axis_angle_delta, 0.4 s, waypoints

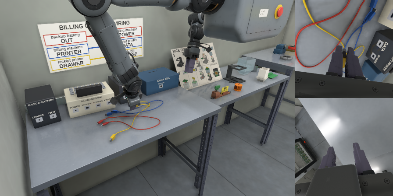R 265 7 206, -17 32 -93, 87 -39 -30, 40. L 252 384 99, 47 -22 -85, 86 -8 50, 12. Base. Camera -463 738 560, 75 -47 -46, -53 -85 -1

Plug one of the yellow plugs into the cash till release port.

right position: -1.7 12.1 -2.1; rotation: 0.01 0.97 -0.23 8.6
left position: -1.4 -6.8 2.0; rotation: -0.32 -0.90 -0.30 17.4; gripper: 0.0
base: 0.0 0.0 0.0
